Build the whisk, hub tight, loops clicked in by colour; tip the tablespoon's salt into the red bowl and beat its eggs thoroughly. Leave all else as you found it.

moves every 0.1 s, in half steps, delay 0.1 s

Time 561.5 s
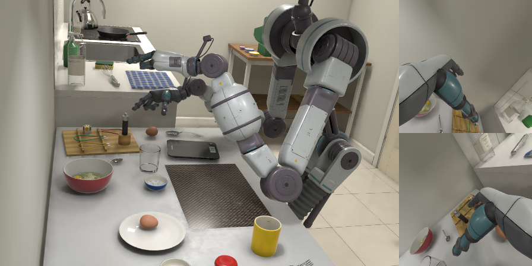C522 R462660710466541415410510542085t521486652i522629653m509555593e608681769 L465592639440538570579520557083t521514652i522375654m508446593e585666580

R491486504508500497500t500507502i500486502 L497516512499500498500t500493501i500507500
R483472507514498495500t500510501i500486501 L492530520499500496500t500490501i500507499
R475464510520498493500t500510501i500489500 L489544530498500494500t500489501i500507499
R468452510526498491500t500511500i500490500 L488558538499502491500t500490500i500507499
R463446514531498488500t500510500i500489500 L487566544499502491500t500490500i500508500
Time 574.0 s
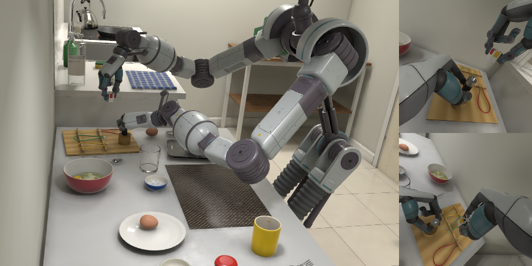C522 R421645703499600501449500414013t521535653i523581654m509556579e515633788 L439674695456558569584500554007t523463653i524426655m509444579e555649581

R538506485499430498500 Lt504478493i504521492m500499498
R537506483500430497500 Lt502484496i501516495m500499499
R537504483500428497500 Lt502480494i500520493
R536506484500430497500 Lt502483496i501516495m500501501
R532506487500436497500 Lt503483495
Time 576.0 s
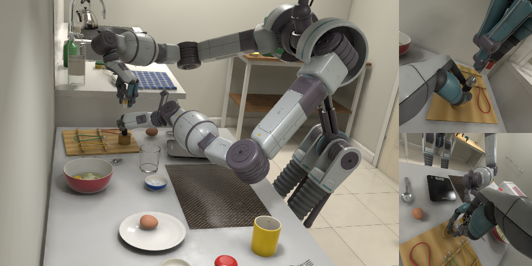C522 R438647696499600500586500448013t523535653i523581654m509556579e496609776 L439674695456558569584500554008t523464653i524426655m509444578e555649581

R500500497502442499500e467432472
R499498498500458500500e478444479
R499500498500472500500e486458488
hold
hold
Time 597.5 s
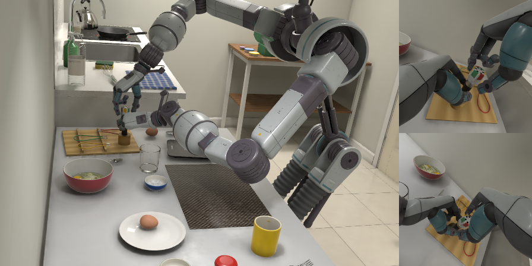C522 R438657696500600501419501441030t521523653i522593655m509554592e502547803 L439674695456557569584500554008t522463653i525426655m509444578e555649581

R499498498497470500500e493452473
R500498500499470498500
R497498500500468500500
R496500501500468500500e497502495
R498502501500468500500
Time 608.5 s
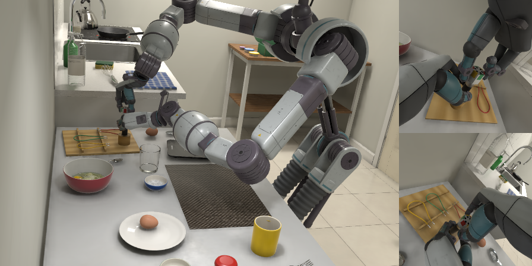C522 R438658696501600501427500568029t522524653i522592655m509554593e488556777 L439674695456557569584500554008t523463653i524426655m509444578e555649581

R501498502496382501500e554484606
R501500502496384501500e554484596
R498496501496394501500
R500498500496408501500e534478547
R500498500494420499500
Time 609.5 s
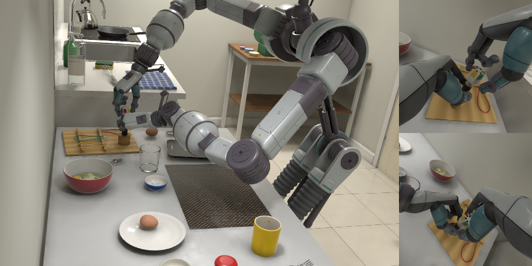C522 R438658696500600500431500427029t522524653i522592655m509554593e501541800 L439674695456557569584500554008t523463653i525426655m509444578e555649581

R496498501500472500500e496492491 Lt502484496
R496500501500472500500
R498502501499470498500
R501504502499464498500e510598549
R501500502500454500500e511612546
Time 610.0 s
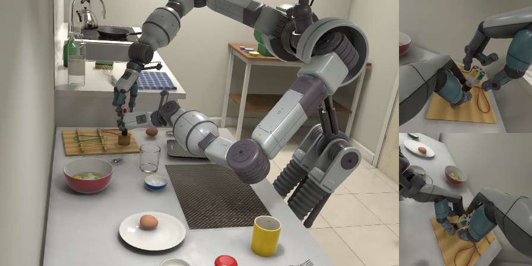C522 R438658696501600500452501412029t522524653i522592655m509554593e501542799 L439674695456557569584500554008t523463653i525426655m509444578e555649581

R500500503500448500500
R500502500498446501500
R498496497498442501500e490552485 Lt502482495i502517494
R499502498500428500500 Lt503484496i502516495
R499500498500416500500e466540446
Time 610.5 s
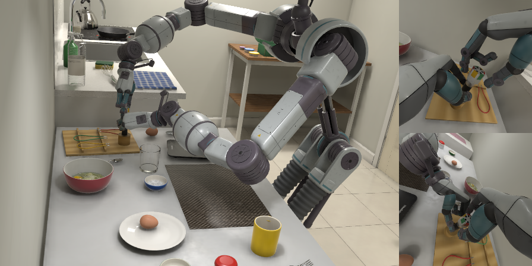C522 R438658696500600500496500400029t522524653i522592655m509554593e501564805 L439674695456558569584500554008t522463653i525426655m509444578e555649581

R502508499502402499500
R499502498502392499500e447522402 Lt502484495
R498500497502402499500
R498498497502422499500
R502502499504454499500e476500446
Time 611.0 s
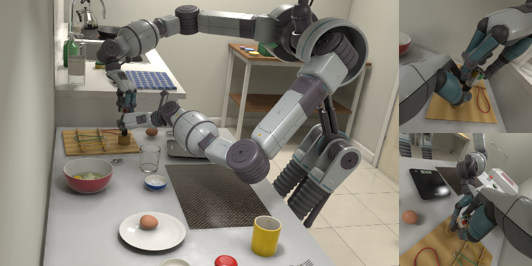C522 R438657696500600498572499430029t522524653i522592655m509554593e492572786 L439674695456557569584500554008t523463653i525426655m509444578e555649581

R501502502504480499500
R500500503
hold
hold
hold
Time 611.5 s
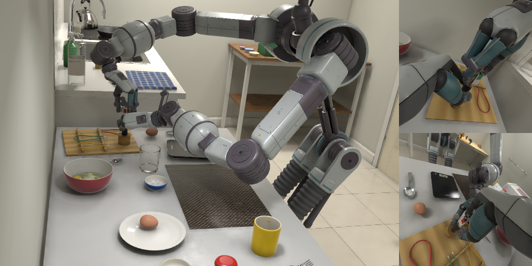C522 R438657696501600499585499447029t522524653i522592655m509554593e489573779 L439674695456557569584500554008t522463653i525426655m509444578e555649581

Rt500503500i500498500
Rt500505500i501495500
Rt500505500
Rt500505500i501495500
Rt499504500i500495500
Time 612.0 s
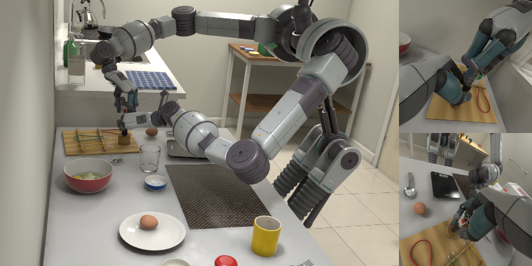C522 R438658696501600500585499447023t522528653i522588655m509554593e489572779 L439674695456557569584500554008t522463653i525426655m509444578e555649581

Rt499504500
Rt500504500i500496500
Rt500505500i500501500
Rt500505500i500501500
Rt500501500i500497500
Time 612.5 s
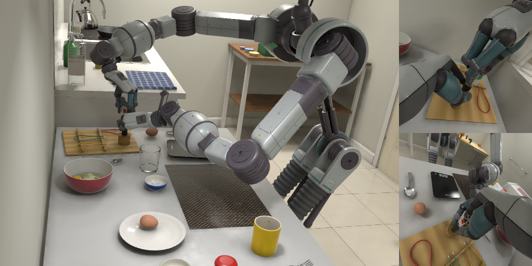C522 R438658696501600500585499447015t521533653i523584655m509554593e489572779 L439674695456557569584500554008t522463653i524426655m509444578e555649581

Rt501507498i502488498m500500497
Rt502515495i503480495m500499496
R500500500500506500500t502520494i503478494m500499496
R500500500500526500500i503480494m500500496
R500500500501550502500t502521494i503479494m500500496e520494549
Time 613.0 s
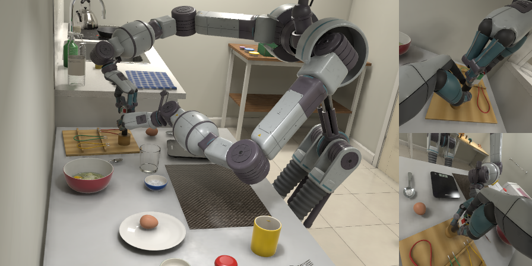C522 R438658696501600500584499446012t521535653i523582655m509554590e489573779 L439674695456557569584500554008t522463653i524426655m509444578e555649581

R500500503501578502500m500500496
R501500504498596501500m500500496e542480590
R501500504498602501500 Lt503482495i502519493
R500498503498600501500m500500496e547462579 Lt504478494i504524491
R500498500498586501500 Lt504475492i504527489
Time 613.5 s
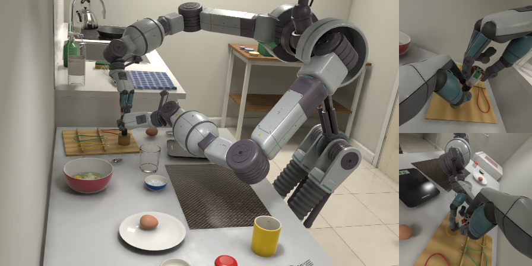C522 R438658696501600501532501405012t521536653i523582655m509554584e497569797 L439674695456557569584500554007t522462653i524425655m509444578e555649581

R500498500497570502500m500501497e527452537 Lt505471490i505530487
R500500500498562501500 Lt505469488i506533485
R500498503498556501500 Lt505467487i507534484
R501500502500546503500m500501499e503434493
R501498502501540502500
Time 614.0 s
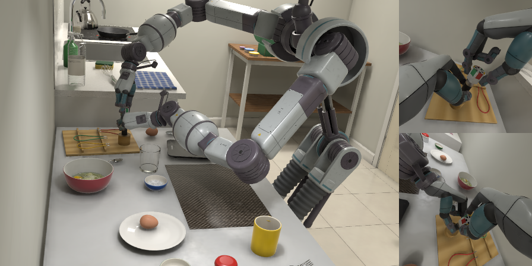C522 R438658696501600500469501405012t521536653i523582655m509555580e502556805 L439674695456557569584500554006t522462653i524426655m509444578e555649581

R500498500500538500500e497444482
R500500500500538500500e501474494
R501500502500540500500e507510513
R503500500502546499500e509544523
R501500502502552499500e511574529
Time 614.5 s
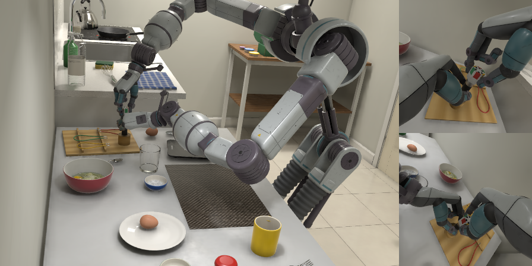C522 R438658696501600500438500422013t521536653i523582655m509556579e502547803 L439674695456557569584500554006t522462653i524426655m509444578e555649581

R498500501501556502500e511580529
R500506503501562502500
R498500501501572502500
R497500500503584500500
R499502498503594500500e460518440
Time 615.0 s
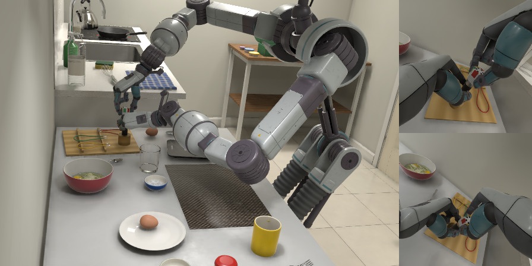C522 R438658696501600499407501464013t521536653i523582655m509556579e503563807 L439674695456557569584501554006t522462653i524426655m509444578e555649581

R500500497503602500500
R502500499504606499500e448514410
R500504500504606499500e449514404
R500500500504594499500e455502407
R500500500506582498500
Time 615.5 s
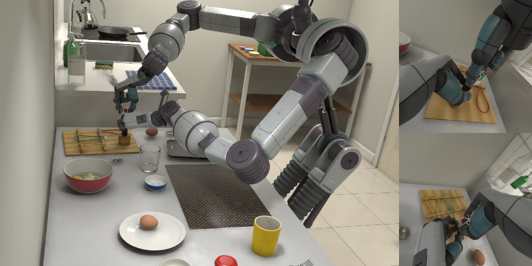C522 R438658696500600498414501551013t521535653i523582655m509556579e493568789 L439674695456557569584501554006t522462653i524426655m509444578e555649581

R500500500506568498500e474512433
R500502500504556499500
R500500500502546499500
R501502502503542498500
R501500502503538498500t506520494e491508470
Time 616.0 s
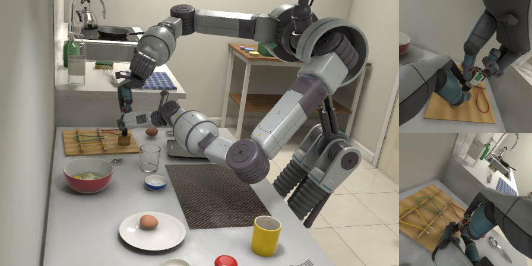C522 R438658696500600499456501590013t519536653i523582655m509556579e487571775 L439674695456557569585500553006t521462653i524426655m509444578e555649581

R503500500502534499500e490492468
R500500500502530499500e490480473
R500500500502526499500
R500500500502518499500t508521495
hold
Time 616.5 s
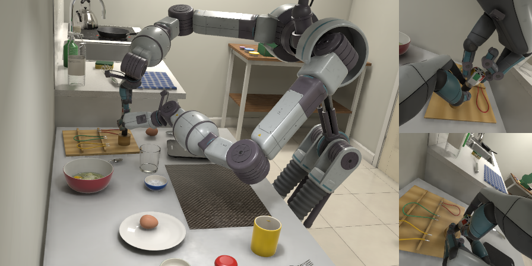C522 R438658696501600499483501599013t518535653i523581655m509556579e485571768 L439674695456557569585500553006t520462653i524426655m509444578e555649581

hold
R501500502500502500500e498486494
R500500500501504502500t509530490i504472490e497478490
R500500500501508502500t510532489i505471489e496478488 Lt508467487
R500500500502510499500t510533489i505470489e496484488
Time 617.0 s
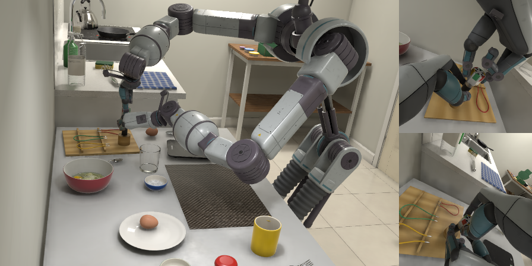C522 R438658696500600499488501599013t518535653i523580655m509556579e485569767 L439674695456557569585500553006t520462653i524426655m509444578e555649581

R500500503502512499500e496484488
R498500501502514499500e497484485
R498500501500516500500e497486485
R498500501500518500500e497488485
R498500501502518499500t512533489
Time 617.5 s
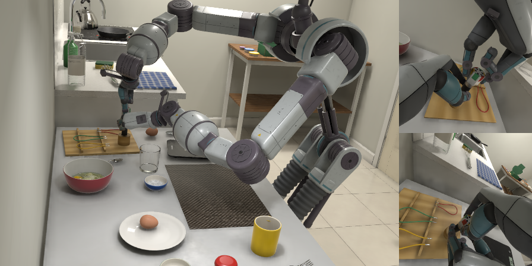C522 R438658696500600499497501600013t517535653i523580655m509556579e484565764 L439674695456557569585500553006t520462652i524426655m509444578e555649580

R501500502502516499500
Lt510468488
Rt514533489i505471489
hold
R498500501
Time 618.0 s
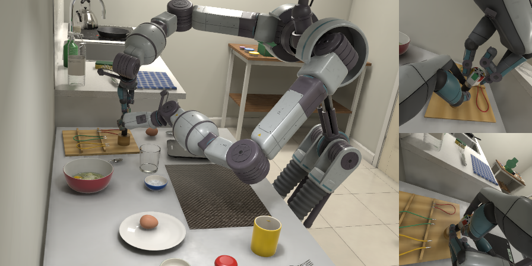C522 R438658696500600499506501600013t517535653i523580655m509556579e484564762 L439674695457557570585500553006t519461652i524426655m509444578e555649580

Rt515531490i505473490 Lt508475492i505526489
Rt515527492i504477492 Lt503491498i502509497
Rt514525493i502479493 Lt500501500i499500500
Rt512523494i501481494 Li498500499
Rt506521494i502483495 Lt499502500
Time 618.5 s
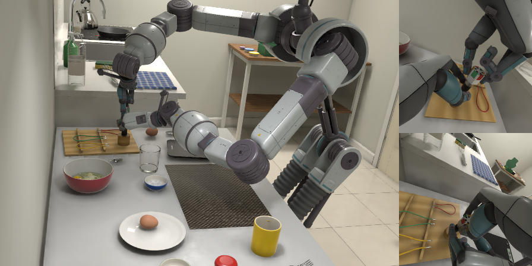C522 R438658695501600499507501600013t524534653i524580655m509556579e484564762 L439674695457557569585500553007t520461652i525425655m509444578e555649581

Rt501519495i502484495 Li499500500
Rt499518495 Lt499503500i499499500
Rt499517495i502484495 Lt500507500i498493499m500502503
Rt499517495 Lt501510501i498489499m500500505
Lt502506500i499491499m500502510
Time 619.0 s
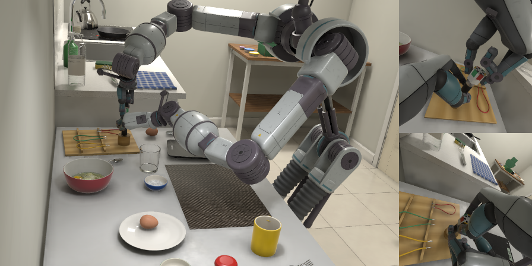C522 R438658696501600500507500600013t528535653i523581655m509556579e484564762 L439674695456557569584500554013t519466652i523421655m509444579e555649581

Rt498516496 Lt502501500i500496500m500500507
Lt501498500i500501500m500500507
R500500500500498500500 Lm500500503
R500500500500480500500 Lm500500503
R501502502500458500500t499516496e504480517 Lm500500503
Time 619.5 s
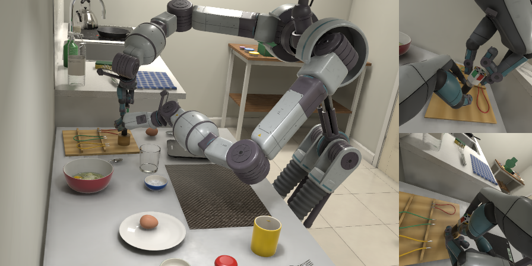C522 R438658696501600499507501600013t526535653i523582655m509556579e484564762 L439674695456557569584500554021t521471653i522413655m509445590e555649581

R501502502501434502500
R501502502501416502500e513466542
R501502502500406500500
R500502503498404501500e523468567
R500502503498406501500t498516496
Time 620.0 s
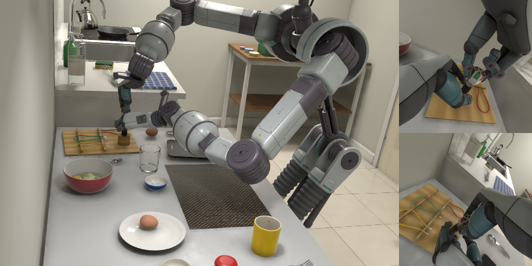C522 R438658696501600500450500586013t526535653i523581655m509556579e486558771 L439674695456557569584500554020t521470653i522414655m509446592e555649581

R501502502498406501500e534474582
R501502502498404501500
R501502502498404501500e543484587
R501502502497404500500
R501502502496408501500e547518587
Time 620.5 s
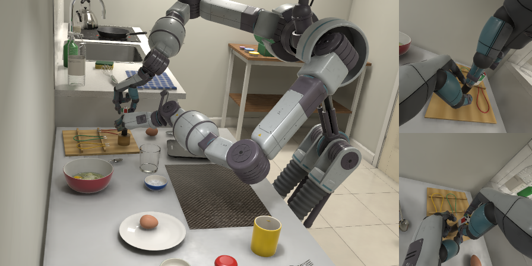C522 R438658696501600501402500520013t525535653i523581655m509556579e494552790 L439674695456557569584500554020t521470653i522414655m509446592e555649581

R500502503496424501500
R500502503496444501500
R500500500497468500500t498516496
hold
hold
